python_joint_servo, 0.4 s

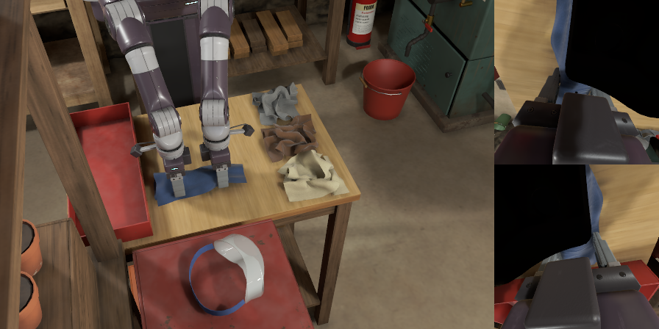R joints -12 87 8 37 0 47 -77, 592 -77 818, 1 0 -100, 100 -1 1, 60. L joints -16 100 -15 45 0 49 -75, 594 42 819, 2 0 -100, -100 1 -2, 58. Torso joints 813. Base. Camera 1524 -86 1874, -66 15 -74, 24 97 -3
right.servo_j([-0.208, 1.513, 0.139, 0.652, 0.002, 0.820, -1.352])
right.gripper.move(0.060)
left.servo_j([-0.271, 1.743, -0.264, 0.783, -0.005, 0.861, -1.310])
left.gripper.move(0.058)
torso.move(0.813)
base.move(0.000, 0.000, 0.000)

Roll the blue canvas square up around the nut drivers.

right.servo_j([-0.206, 1.525, 0.130, 0.640, 0.002, 0.830, -1.354])
right.gripper.move(0.057)
left.servo_j([-0.271, 1.761, -0.267, 0.750, -0.004, 0.882, -1.310])
base.move(-0.002, 0.000, 0.000)
